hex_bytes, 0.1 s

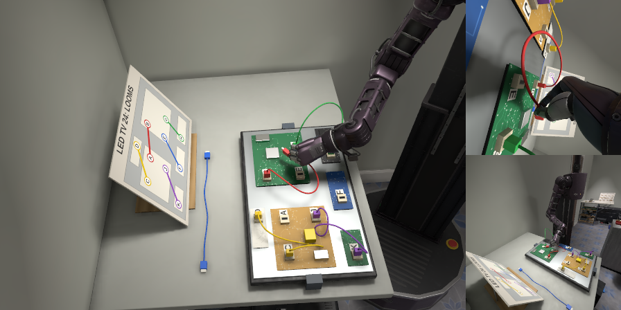R 118 939 744, -53 63 56, -72 0 -69, 0, tips 13 33 105, 14 43 105, 6 38 53, -9 36 47, -18 35 42. Base. Camera 1040, -5 78 63, 100 6 0

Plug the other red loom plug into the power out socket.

7E37FC7AE7EA80E81DFFF800800800800800800800800800800800800800800800800800800
